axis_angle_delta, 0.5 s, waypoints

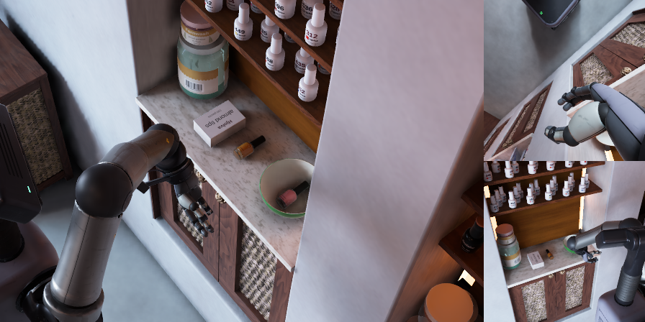R 406 -126 156, -2 -97 -25, 17 25 -95, 38, tips 13 14 104, 20 65 106, 5 65 105, -8 34 55. Camera -75 -774 1587, 37 42 -83, 78 -63 3

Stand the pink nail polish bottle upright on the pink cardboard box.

position: 4.3 -0.2 -0.9; rotation: 0.19 -0.65 -0.74 38.9; gripper: 3.8; thumb: 0.0 0.0 0.0; index: -0.1 -0.1 -0.1; middle: 0.0 0.0 0.0; ring: 0.0 0.0 0.0
